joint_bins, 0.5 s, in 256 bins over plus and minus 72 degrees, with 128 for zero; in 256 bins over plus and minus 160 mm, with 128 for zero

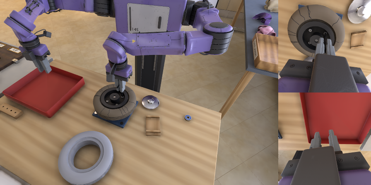R joints 115 86 69 112 -49 -115 63, 431 -420 171, 0 0 -100, 0 -100 0, 25. L joints 97 11 84 93 -52 -102 -78, 440 -52 143, 0 0 -100, 19 98 0, 8. Torso joints 713. Base. Camera 898 123 637, -67 -13 -73, -22 98 2

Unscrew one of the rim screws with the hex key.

128 128 128 128 128 128 128 67 147 125 109 130 138 149 229 0 128 128 128 128
